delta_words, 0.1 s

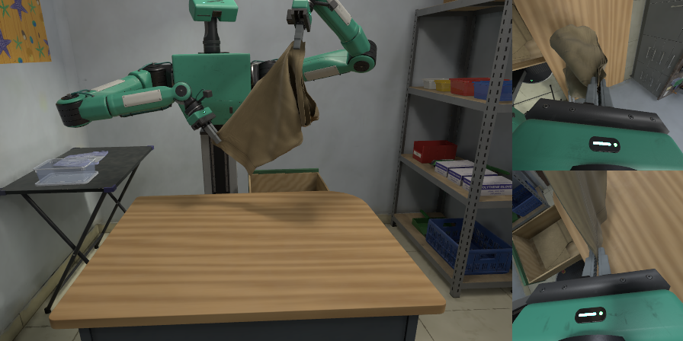R -143 296 1236, 60 78 -17, -32 5 -94, 5. L 129 -16 1156, -17 92 -36, -25 -40 -88, 4. Base. Camera 1347, -1 32 95, 100 2 0

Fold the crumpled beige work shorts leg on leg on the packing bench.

R right 5 down 7 near 2 tipright 1 close 5 L left 7 up 9 away 1 tipnear 1 tipleft 1 close 1 B500500500
